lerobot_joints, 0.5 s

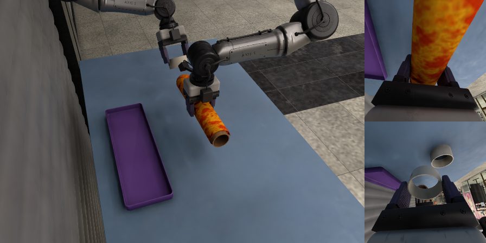R joints 39 28 -121 122 -13 -70 77, 184 -23 128, 38 41 -83, -73 68 0, 70. L joints 25 29 -61 97 36 -85 96, 399 140 107, 1 0 -100, -66 75 -1, 54. Torso joints 596. Camera 1074 342 706, -68 -26 -68, -36 93 0
{"right_j1.pos": 38.8, "right_j2.pos": 27.7, "right_j3.pos": -120.9, "right_j4.pos": 122.0, "right_j5.pos": -12.8, "right_j6.pos": -69.6, "right_j7.pos": 77.2, "right_grip.pos": 75, "left_j1.pos": 25.3, "left_j2.pos": 29.5, "left_j3.pos": -61.2, "left_j4.pos": 97.1, "left_j5.pos": 35.9, "left_j6.pos": -84.7, "left_j7.pos": 96.3, "left_grip.pos": 57, "t1.pos": 595.7}

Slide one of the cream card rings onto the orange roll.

{"right_j1.pos": 33.9, "right_j2.pos": 25.8, "right_j3.pos": -120.9, "right_j4.pos": 121.3, "right_j5.pos": -39.5, "right_j6.pos": -69.2, "right_j7.pos": 84.6, "right_grip.pos": 72, "left_j1.pos": 19.5, "left_j2.pos": 44.5, "left_j3.pos": -56.0, "left_j4.pos": 111.9, "left_j5.pos": 40.5, "left_j6.pos": -85.1, "left_j7.pos": 100.0, "left_grip.pos": 54, "t1.pos": 595.1}
